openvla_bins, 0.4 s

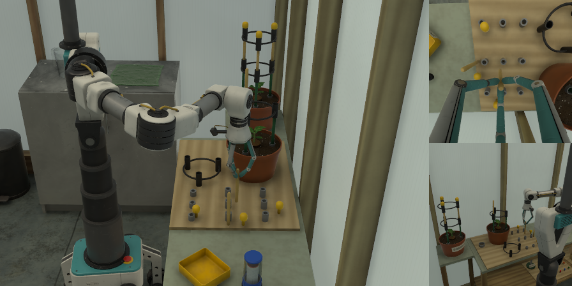R 79 108 1934, 0 85 52, 53 -44 72, 6, tips 0 -9 198, 8 5 198, -9 5 198. Base. Camera 2074, 0 -85 -52

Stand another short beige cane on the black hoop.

154 62 120 128 130 129 13 128 128 128 128 128 128 128 128 128 128 128 128
